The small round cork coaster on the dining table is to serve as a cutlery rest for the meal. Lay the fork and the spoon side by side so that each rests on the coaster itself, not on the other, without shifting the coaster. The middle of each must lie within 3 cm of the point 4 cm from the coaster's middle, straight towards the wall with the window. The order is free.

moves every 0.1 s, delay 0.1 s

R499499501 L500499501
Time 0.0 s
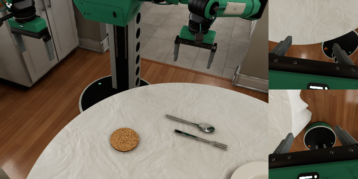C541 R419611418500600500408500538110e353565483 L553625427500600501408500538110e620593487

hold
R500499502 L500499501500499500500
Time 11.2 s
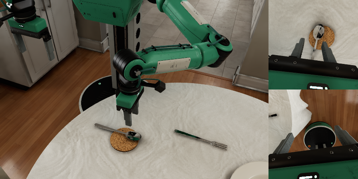C541 R419611418500600500408500538110e353565483 L504648381503600499462500408046e580610437

L557492500501501501500
L556492500500500502500
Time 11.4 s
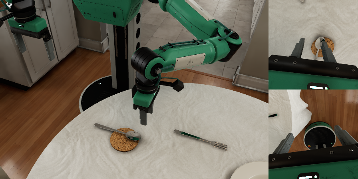C541 R419611418500600500408500538110e353565483 L516647381502600499461500408046e588607442

L556492499
L554492499500500501500
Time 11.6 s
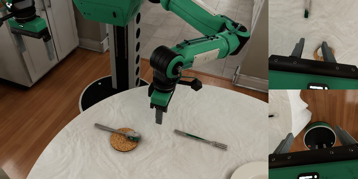C541 R419611418500600500408500538110e353565483 L528646381501600499461500408046e595604448

L544493500
L532495500
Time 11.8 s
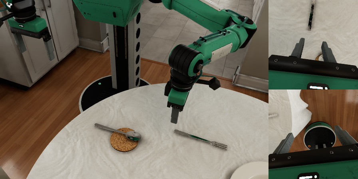C541 R419611418500600500408500538110e353565483 L540644380500600499461500408046e600600453

L517497500
hold
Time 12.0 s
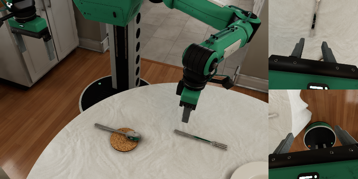C541 R419611418500600500408500538110e353565483 L546644380500600500461500408046e602599455

hold
hold
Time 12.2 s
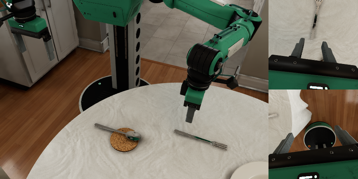C541 R419611418500600500408500538110e353565483 L546644380500600500461500408046e602599455

L502508500
L506520499
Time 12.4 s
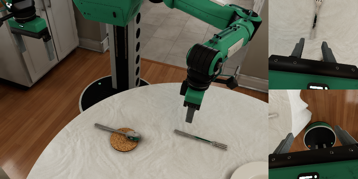C541 R419611418500600500408500538110e353565483 L546645380500600500461500408046e602599455

L509534497501500500500
L510542496
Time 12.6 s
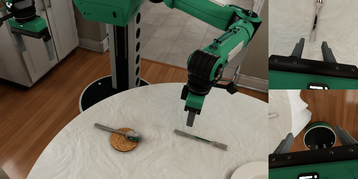C541 R419611418500600500408500538110e353565483 L548652379500600500461500408046e603600455

L507543497
L503536499e498508500
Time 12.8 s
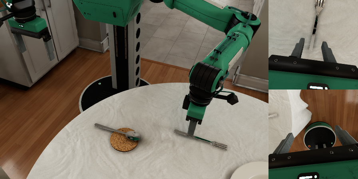C541 R419611418500600500408500538110e353565483 L550662378500600501461501408046e602603456

L501523501e498505499
L500512501e498502498
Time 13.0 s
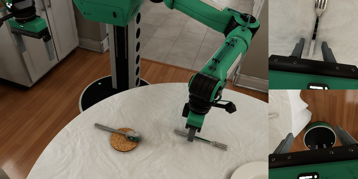C541 R419611418500600500408500538110e353565483 L550668378500600501461501408046e602603456

L499505501e498501498
Le498502498
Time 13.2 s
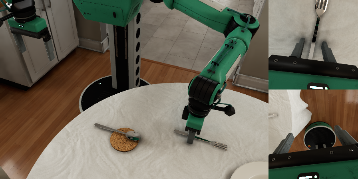C541 R419611418500600500408500538110e353565483 L550669378500600501461501408046e602603456

hold
L500499501
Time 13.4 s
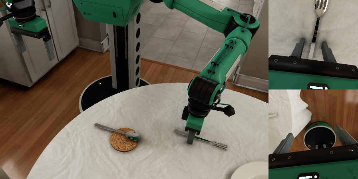C541 R419611418500600500408500538110e353565483 L550669378500600501461501408046e602603456

L500499501500501500460
L500499501500501500460
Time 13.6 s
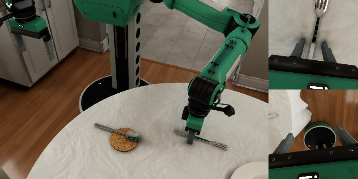C541 R419611418500600500408500538110e353565483 L550669378500600501460501408040e602603456

L500499501500500500460
hold
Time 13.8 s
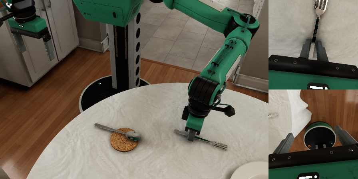C541 R419611418500600500408500538110e353565483 L550669378500600501460501408010e602603456

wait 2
L499497501
L499489501
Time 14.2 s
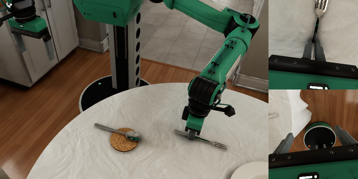C541 R419611418500600500408500538110e353565483 L550669378500600501460501408009e602603456

L496479501
L487470502
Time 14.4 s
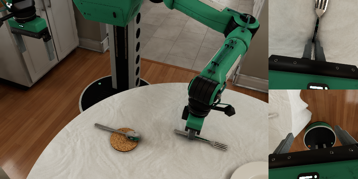C541 R419611418500600500408500538110e353565483 L550667378500600501460501408009e602603456

L475466501
L461475500499500499500
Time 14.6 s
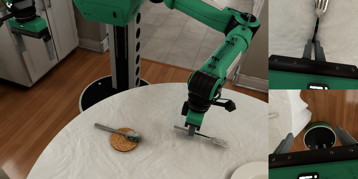C541 R419611418500600500408500538110e353565483 L547660378500600500460500408009e601603454

L452488500
L448497501
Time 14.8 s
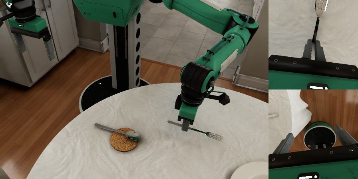C541 R419611418500600500408500538110e353565483 L538656378501600500460500408009e596605449

L448498500500500499500
L448498500
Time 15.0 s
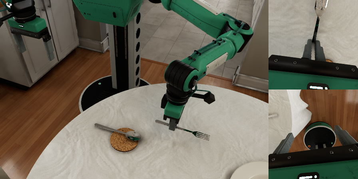C541 R419611418500600501408500538110e353565483 L527656378501600500460500408009e589609444

L448499501499499499500
L448499501
